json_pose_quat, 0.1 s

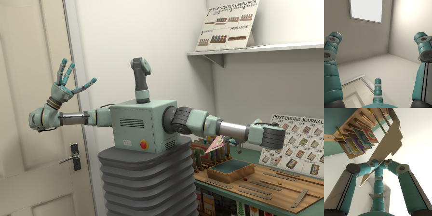R 421 -182 217, 26 90 -35, -33 43 84, 0, tips 0 -6 146, 5 5 146, -6 5 145. L -264 77 680, 53 -39 75, 43 -64 -64, 142, tips 0 82 147, 71 -41 147, -71 -41 147. Base. Camera -1236 -1199 756, 74 64 -17, 64 -76 -11
{"right": {"position": [0.421, -0.182, 0.217], "rotation": [0.205, -0.069, 0.820, 0.530], "gripper": 0.000, "thumb": [0.000, -0.006, 0.146], "index": [0.005, 0.005, 0.146], "middle": [-0.006, 0.005, 0.145]}, "left": {"position": [-0.264, 0.077, 0.680], "rotation": [0.308, -0.200, 0.293, -0.883], "gripper": 0.142, "thumb": [0.000, 0.082, 0.147], "index": [0.071, -0.041, 0.147], "middle": [-0.071, -0.041, 0.147]}, "base": [0.000, 0.000, 0.000]}

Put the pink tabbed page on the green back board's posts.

{"right": {"position": [0.410, -0.221, 0.186], "rotation": [0.159, 0.094, 0.790, 0.585], "gripper": 0.026, "thumb": [0.000, 0.017, 0.131], "index": [-0.020, -0.012, 0.124], "middle": [0.019, -0.011, 0.124]}, "left": {"rotation": [0.308, -0.200, 0.292, -0.883]}}
